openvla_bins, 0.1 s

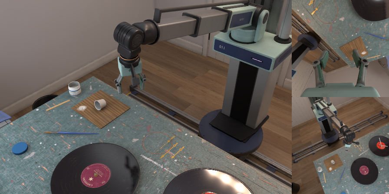R -54 -33 1124, 0 68 73, -96 20 -18, 70. Camera 879, -3 -78 -62

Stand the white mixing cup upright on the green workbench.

110 127 142 131 150 145 186
